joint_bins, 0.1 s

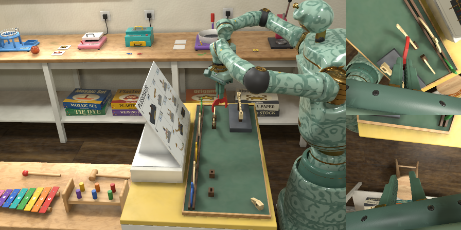R joints 125 54 -104 105 -112 110 -96, 508 -276 179, -1 0 -100, 94 34 -1, 24. L joints 118 23 -92 92 141 -114 -33, 525 80 196, 0 1 -100, 64 -77 -1, 5. Torso joints 215. Base. Camera 516 1536 927, 13 -86 -49, -99 -12 -5

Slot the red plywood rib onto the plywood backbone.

128 128 128 128 128 128 128 55 127 122 130 132 128 127 123 0 128 128 128 128
